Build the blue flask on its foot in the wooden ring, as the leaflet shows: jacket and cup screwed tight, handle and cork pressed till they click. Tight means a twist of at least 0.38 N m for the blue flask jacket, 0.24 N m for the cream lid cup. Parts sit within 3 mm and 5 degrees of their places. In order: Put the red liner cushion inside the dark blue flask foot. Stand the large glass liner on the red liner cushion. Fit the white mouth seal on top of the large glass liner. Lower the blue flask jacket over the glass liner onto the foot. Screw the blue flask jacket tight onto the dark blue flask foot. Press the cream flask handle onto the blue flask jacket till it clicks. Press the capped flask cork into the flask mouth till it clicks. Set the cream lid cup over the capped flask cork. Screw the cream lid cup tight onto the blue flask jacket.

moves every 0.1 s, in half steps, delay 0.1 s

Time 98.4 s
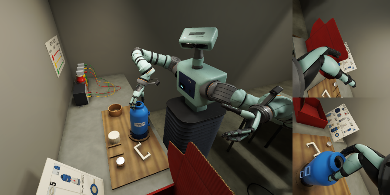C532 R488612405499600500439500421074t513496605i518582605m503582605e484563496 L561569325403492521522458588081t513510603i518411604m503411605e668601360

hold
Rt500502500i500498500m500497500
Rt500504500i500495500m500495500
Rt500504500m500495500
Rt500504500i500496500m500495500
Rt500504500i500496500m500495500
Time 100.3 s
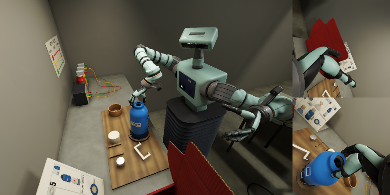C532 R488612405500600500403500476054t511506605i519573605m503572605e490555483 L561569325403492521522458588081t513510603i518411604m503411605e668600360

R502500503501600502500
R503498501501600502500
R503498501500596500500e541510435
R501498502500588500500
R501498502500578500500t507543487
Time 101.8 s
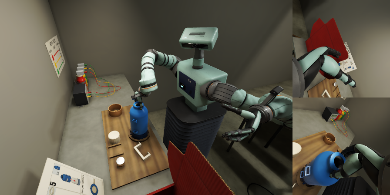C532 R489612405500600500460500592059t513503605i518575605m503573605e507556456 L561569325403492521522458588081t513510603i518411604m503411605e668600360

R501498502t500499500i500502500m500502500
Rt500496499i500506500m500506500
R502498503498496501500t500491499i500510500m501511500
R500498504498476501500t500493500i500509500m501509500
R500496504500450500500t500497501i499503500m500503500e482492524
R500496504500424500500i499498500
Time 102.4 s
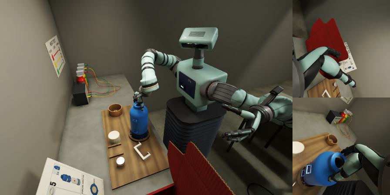C532 R489612405500600500443500582078t512494604i518586605m503583606e505555459 L561569325403492521522458588081t513510603i518411604m503410605e668600360

R500498504500404500500t500502500i499496500m500499500
R500498504500394500500i500499500e457494565
R500496504500392500500i500502499
R499496503500392500500
R499498503499394498500i500504498e452524584
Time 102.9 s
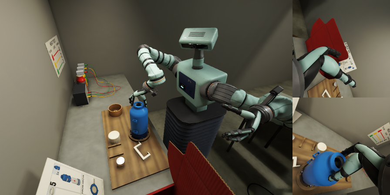C532 R488612405499600500400499498072t512497604i517579607m503583606e493553477 L561569325403492521523458588081t513510603i518411604m503411605e668600360

R499498503499394498500i500504498
R499498503500394500500
R499498503500400500500
R498498501499412498500i501504498e474550559
R498498501499434498500i501506498
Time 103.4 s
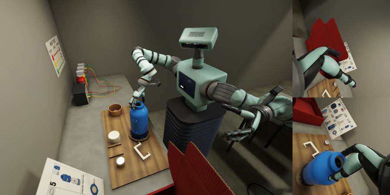C532 R488612405499600500444499417072t512496604i517580607m503583606e484564497 L561569325403492521522458588081t513510603i518411604m503411605e668600360

R498498501499456498500i501503498
R498498501499478498500i500503498
Ri500502499
R502498503i500503498
Ri500503498
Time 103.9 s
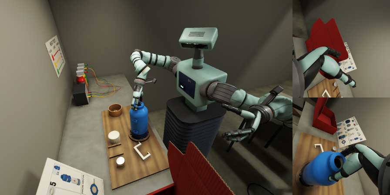C532 R488612405499600500463499407072t512496604i518580607m503583606e483567500 L561569325403492521522458588081t513510603i518411604m503411605e668600360

Ri500503498
Ri500503498
Rt500505500i500503498m500496499
Ri500503498
Rt500505500i500503498m500495500
R502496503500498500500t500505500i500503498m500494500
Rt500505500i500503498
Rt500505500i500507498m500495500
Rt500499500i500508498m500495500
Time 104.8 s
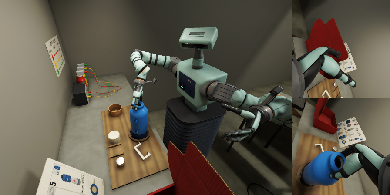C532 R488612405499600500463500407061t513504604i517580607m504574605e483567500 L561569325403492521522458588081t513510603i518411604m503411605e668600360

Rt500501500i500506498m500499500
Rt501518499i500493501m500495499
Rt502535494i500479503m500490499
Rt504544488i499472502m500485498
R501498502i499477500m500481496
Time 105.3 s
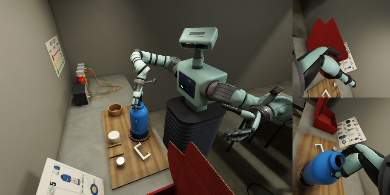C532 R488612405499600500463500407055t512509605i518578607m503575605e483567500 L561569325403492521522458588081t513510603i518411604m503411605e668600360

R500498500500514500500t504541486i499474498m501478495
R501498502500538500500i499475498
R502498503500566500500t505542486m501480496
R502498503500590500500t505543486i499477499
R503498501500604500500
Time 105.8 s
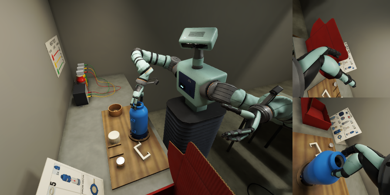C532 R488612405500600500440500420054t512508605i518576607m503573605e484563497 L561569325403492521522458588081t513510603i518411604m503411605e668600360

R503498501500608500500
R501498502501610502500e542470413
R502500503501610502500
R502500503501610502500
R501498502501610502500
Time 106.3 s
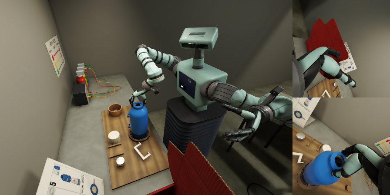C532 R488612405500600500402501518054t512509605i518576607m503573605e497553471 L561569325403492521522458588081t513510603i518411604m503411605e668600360

R503498501501606502500
R503500501501598502500e539520440
R503498501500580500500
R502498503498558501500
R500498504498534501500
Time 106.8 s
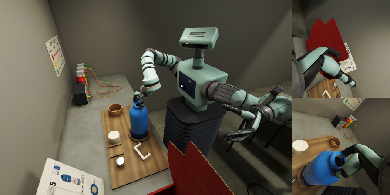C532 R489612405500600500451500587054t511509605i518576607m503574605e506556457 L561569325403492521522458588081t513510603i518411604m503411605e668600360

hold
R502498503500502500500
hold
Rt507543486i498477499
hold
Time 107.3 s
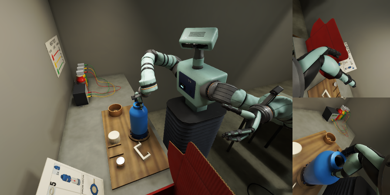C532 R489612405500600500460500592054t512509605i518576607m503573605e506557456 L561569325403492521522458588081t513510603i518411604m503411605e668600360

Rt503523496i499488500m501490499
R499498503t498500500i501500500m501500500
Rt498499500i501501500m500501500
Rt498499500i501502500m500502500
Rt499500500i500502500m500502500
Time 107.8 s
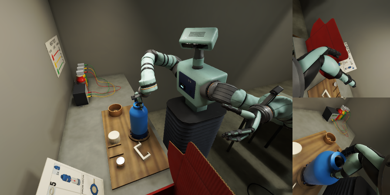C532 R489612405500600500460500592060t511505605i519578607m503575605e506557456 L561569325403492521522458588081t513510603i518411604m503411605e668600360

Rt500499500i500503500m500503500
Rt501492499i500506499m500508500
Rt502487499i500507498
R502498503500488500500t501491499i499506498m501504500
R502498503500464500500t501498500i499505498m501500500
R500496504500436500500
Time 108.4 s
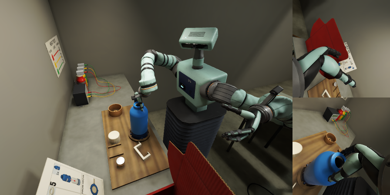C532 R489613405500600500453500588077t512494604i518584606m503583605e505556457 L561569325403492521522458588081t513510603i518411604m503411605e668600360

R500496504500412500500t500502501e467486547
R500496504500400500500i500503499
R500496504500394500500t500501500i500501499
R500498504500394500500t500501500i501500500e454504576
R499498503499394498500i500499500
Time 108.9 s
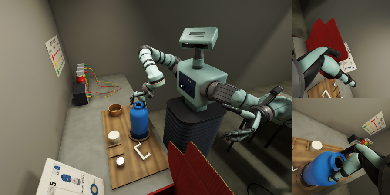C532 R488612405499600500402499519074t513496604i517584606m504582605e495553474 L561569325403492521523458588081t513510603i518411604m503411605e668600360

R499496503499394498500i500500499
R499496503499394498500i500500499e454542587
R499498503499398498500i500502499
R497498502497406499500i500503498
R497498502497422499500i500504498
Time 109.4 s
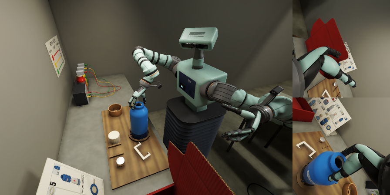C532 R488612405499600501431500428072t513496604i517580607m504582605e484563496 L561569325403492521523458588081t513510603i518411604m503411605e668600360

R499498503499444498500i501504498
R500498500499468498500i501504498
R498498501499488498500i500503498
Ri500503498
Ri500503498
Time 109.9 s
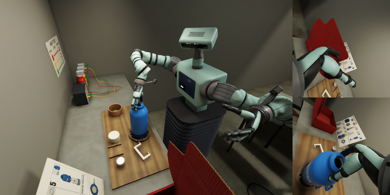C532 R488612405499600499461499408072t513496604i518580607m504582605e483567500 L561569325403492521522458588081t513510603i518411604m503411605e668600360

R502498503i500503498
Rt500505500i500503498m500495500
Ri500503498
Rt500505500i500503498m500495500
Rt500505500i500503498m500495500
Rt500505500i500504498m500495500
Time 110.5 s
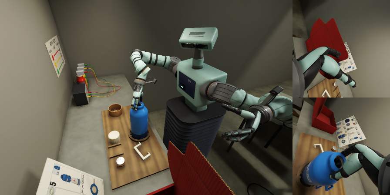C532 R488612405500600499461499408064t513502605i517579607m504577605e483567500 L561569325403492521522458588081t513510603i518411604m503411605e668600360

Rt501500500i501508498m500495500
Rt500499500m500495500
Rt500508500i500502500m500498500
Rt501527497i499486502m500493499
Rt503542491i499474503m500488498
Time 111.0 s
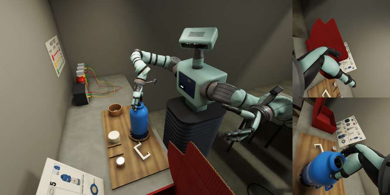C532 R488612405500600499461499408062t512504604i518584606m504573605e483567500 L561569325403492521522458588081t513510603i518411604m503411605e668600360

R502498503500514500500t504542489i499474501m500483497
R501498502500536500500t504541487i499475499m500479495
R501498502500564500500t505542486
R501498502500588500500
R503498501501602502500m501481496
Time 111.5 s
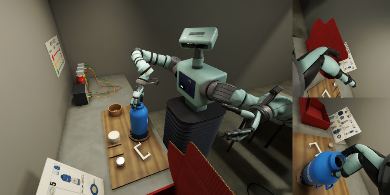C532 R488613405500600500432500427054t512508605i518575607m502573605e485561493 L561569325403492521522458588081t513510603i518411604m503411605e668600360

R503498501501608502500
R502498503500610500500e543472410
R502498503501610502500
R501498502501610502500
R501498502501608502500
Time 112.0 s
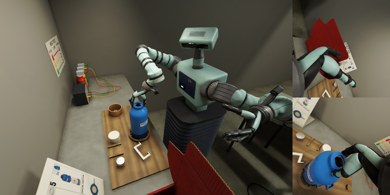C532 R488613405501600500400501509054t512508605i517575607m502573605e494553475 L561569325403492521522458588081t513510603i518411604m503411605e668600360

R502498503501604502500e543512431
R504498502501598502500
R503498501500580500500
R501498502498556501500
R502498503499534503500
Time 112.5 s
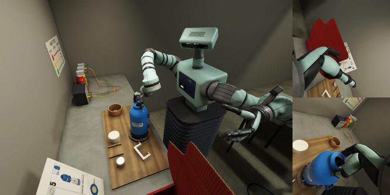C532 R489613405500600500451500587054t512508605i517576607m502573605e506556456 L561569325403492521522458588081t513510603i518411604m503411605e668600360

hold
R501498502500502500500
R499498503
hold
Rt502523497i499488501m501490499
Rt499500500i500499500m500499500
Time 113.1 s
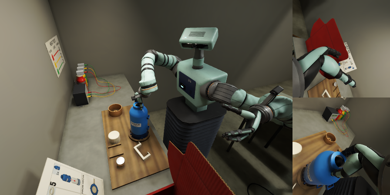C532 R489613405500600500460500592054t512508605i517576607m502573605e507557455 L561569325403492521522458588081t513510603i518411604m503411605e668600360

Rt500499500i500501500m500501500
Rt500499500i500501500m500501500
Rt501500500i500502500m500502500
Rt501499500i500502500m500503500
Rt501492499i500506499m501508500
Rt502487499i500507498
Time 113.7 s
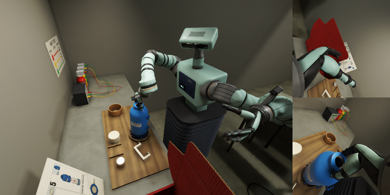C532 R489613405500600500460500592062t512503604i517579607m502577605e507557455 L561569325403492521522458588081t513510603i518411604m503410605e668600360

R502496503500488500500t501491500i501507498m501504500
R502496503500464500500t500498500i501506498
R500496504500438500500i500506498e476492530
R501496506500414500500t500503501
R499498505500400500500t500502500
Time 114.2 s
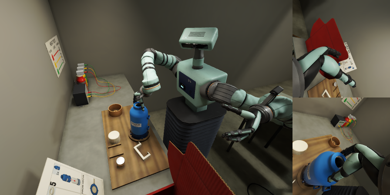C532 R489613405500600500431500572076t513495604i518586605m503582605e502554462 L561569325403492521522458588081t513510603i518411604m503411605e668601360

R500498504500396500500i500502500
R500498504499396498500i501500500e453506574
R499496503499396498500i500498501
R498496501500394500500i500497501
R499498503500394500500i500495500
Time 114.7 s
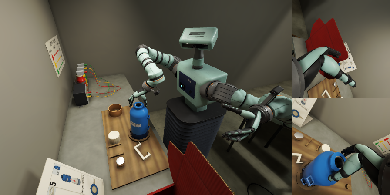C532 R488613405499600500402499480075t513497604i518587605m503582605e490555483 L561569325403492521523458588081t513510603i518411604m503411605e668600360

R499498503499400498500i500496500e461546580
R499498503499408498500i500499499
R498498501499424498500i500502498
R498496501499446498500i500504498
R498498501499468498500i500504498
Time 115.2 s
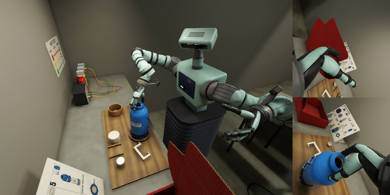C532 R488613405499600500445499416071t513497604i517579607m503582605e484564497 L561569325403492521522458588081t513510603i518411604m503410605e668601360

Ri501504498
R499498503499498498500
R502498503
Ri500503498
Rt500506500i500503498m500495500
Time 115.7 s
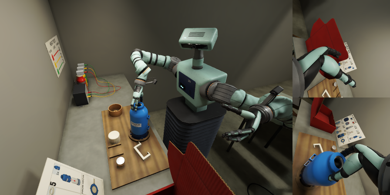C532 R488613405500600499458499409072t513497604i518580607m503582605e483566500 L561569325403492521522458588081t513510603i518411604m503411605e668601360

Ri500503498
Rt500506500i500503498m500495500
Rt500506500i500503498m500495500
Rt500501500i500503498m500495500
Ri500507498m500495500
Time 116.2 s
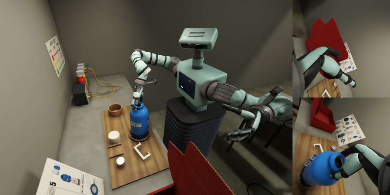C532 R488613405500600499458499409061t513503604i518579607m503574605e483566500 L561569325403492521522458588081t513510603i518411604m503411605e668601360

Ri500508498m500495500
Rt500503500m501500500
Rt501519499i500493501m501495499
Rt502536494i499479503m500490498
Rt503544488i499471502m500484497
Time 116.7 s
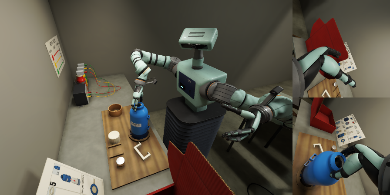C532 R488613405500600499458499409056t514508604i517578607m503575605e483566500 L561569325403492521522458588081t513510603i518411604m503411605e668601360

Rm500481496
R501498502500512500500t503542486i500475498m501478495
R501498502500536500500
R501498502500562500500i500478499
R501498502500586500500
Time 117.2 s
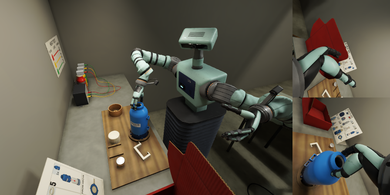C532 R488613405500600500442500419054t512508605i518575607m504573605e484564498 L561569325403492521522458588081t513510603i518411604m503411605e668601360

R502498503501602502500e529464423
R502498503501608502500
R503498501500608500500
R501498502501608502500
R502498503501608502500
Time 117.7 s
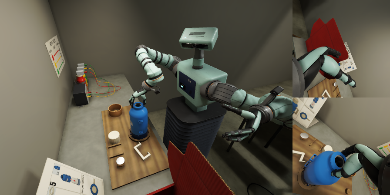C532 R488613405501600500401501511054t512508604i518575607m504573605e494554474 L561569325403492521522458588081t513510603i518411604m503411605e668600360

R504498502501608502500
R503498501501604502500
R503498501501596502500e537522441
R504498502500578500500t506543486
R502498503498554501500
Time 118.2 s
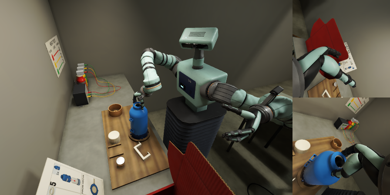C532 R489613405500600500447500585054t512508604i518575607m504573605e505556457 L561569325403492521522458588081t513510603i518411604m503411605e668600360

R502498503498532501500
hold
R499498503500502500500
hold
hold
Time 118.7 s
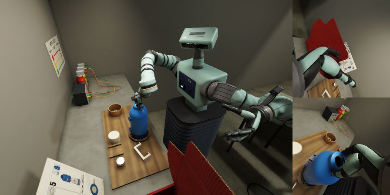C532 R489613405500600500460500592054t512508605i518576607m503573605e506557455 L561569325403492521522458588081t513510603i518411604m503410605e668600360

hold
Rt503523497i499489501m500489499
Rt500501500i500499500m500499500
Rt500499500i500501500m500501500
Rt500499500i500502500m500502500
Rt501500500i500502500m500502500
Rt501499500i500502500m500502500
Rt501492499i500505499m500508500
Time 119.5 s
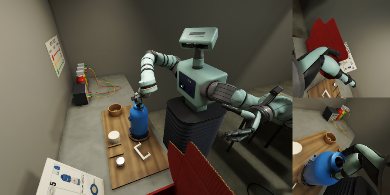C532 R489613405500600500460500592061t512504604i518579607m503576605e506558455 L561569325403492521522458588081t513510603i518411604m503411605e668600360

R502496503500496500500t501487499i500507498
R502496503500478500500t501492500i500507498m500504500
R502496503500454500500t500498500i500506498
R501498506500426500500
R501498506500408500500t500502501
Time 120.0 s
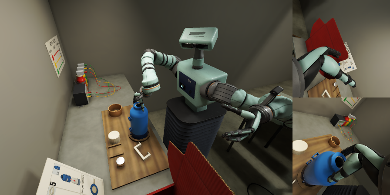C532 R488613405500600500432500573077t513495604i518586605m503583606e503555461 L561569325403492521523458588081t513510603i518411604m503410605e668600360

R500496504500400500500t500501500e458492564
R499496503500398500500t500501500i500502499
R499496503500398500500i500501500
R499498503499398498500i500499500
R499498503499396498500i500498500e453532583
